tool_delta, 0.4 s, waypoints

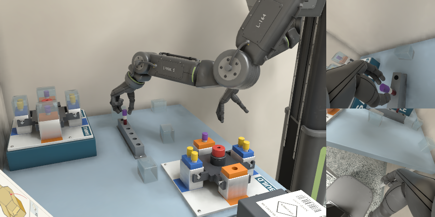R 271 449 1083, 38 90 -22, -92 39 0, 81, tips 13 -10 103, 18 89 104, 3 90 105, -11 90 102, -24 88 86. L -134 381 966, 0 100 0, 91 0 -41, 27, tips 12 -20 104, 20 -59 105, 6 -59 105, -8 -34 55, -18 -33 50. Base. Camera 1287, 0 36 93, 100 0 0

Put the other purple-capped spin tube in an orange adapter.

R500500500t500500500 L500500500500500500486t500493500i500507500m500509500r500500499l500500500
